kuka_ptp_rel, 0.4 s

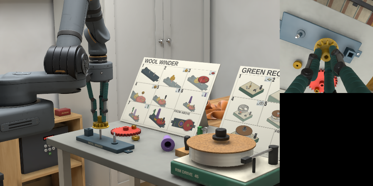R joints 35 -70 25 124 -9 36 -38, 437 88 97, 0 0 -100, -90 44 0, 21. Torso joints 750. Base. Camera -551 -1209 482, 66 73 -18, 74 -68 -2

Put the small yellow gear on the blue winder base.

PTP_REL {A1 0.03, A2 -0.49, A3 1.19, A4 0.43, A5 0.53, A6 -1.92, A7 0.96}
GRIP(16.4)
